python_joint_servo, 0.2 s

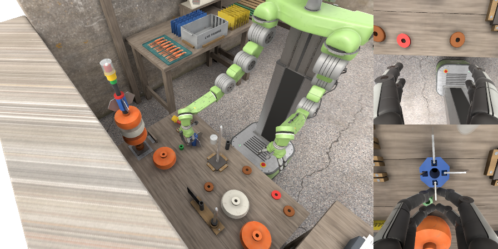R joints 2 36 12 36 150 101 56, 634 -213 83, 1 1 -100, -2 100 1, 2, tips 18 -9 147, 18 9 147, -18 7 146, -18 -8 146. L joints 8 -33 58 85 55 -141 137, 389 243 158, 0 0 -100, 0 -100 0, 126, tips 18 74 147, 18 -74 147, -18 -74 147, -18 74 147. Torso joints 634. Base. Camera 1093 457 1235, -36 -52 -77, -78 62 -6
right.servo_j([0.034, 0.634, 0.214, 0.628, 2.609, 1.764, 0.974])
right.gripper.move(0.002)
right.move_thumb(0.018, -0.009, 0.147)
right.move_index(0.018, 0.009, 0.147)
right.move_middle(-0.018, 0.007, 0.146)
right.move_ring(-0.018, -0.008, 0.146)
left.servo_j([0.147, -0.580, 1.015, 1.480, 0.960, -2.468, 2.383])
left.gripper.move(0.126)
left.move_thumb(0.018, 0.074, 0.147)
left.move_index(0.018, -0.074, 0.147)
left.move_middle(-0.018, -0.074, 0.147)
left.move_ring(-0.018, 0.074, 0.147)
torso.move(0.634)
base.move(0.000, 0.000, 0.000)

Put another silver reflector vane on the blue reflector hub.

right.servo_j([0.035, 0.630, 0.221, 0.632, 2.605, 1.774, 0.969])
right.gripper.move(0.006)
right.move_thumb(0.018, -0.012, 0.147)
right.move_index(0.018, 0.012, 0.147)
right.move_middle(-0.018, 0.008, 0.146)
right.move_ring(-0.018, -0.010, 0.146)
